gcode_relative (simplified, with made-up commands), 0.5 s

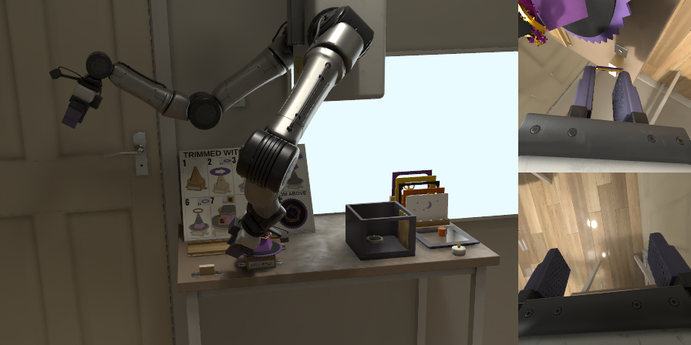R 725 -170 410, 50 0 -87, 0 -100 0, 94. L 299 83 80, 45 -52 -72, 20 85 -49, 24. Base. Camera 399 1548 628, -11 -97 -23, -99 13 -3

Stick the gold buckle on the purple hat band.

T2 G91 G1 X-14.3 Y2.9 Z2.9 A-1.1 B13.0 C14.9 S19.3
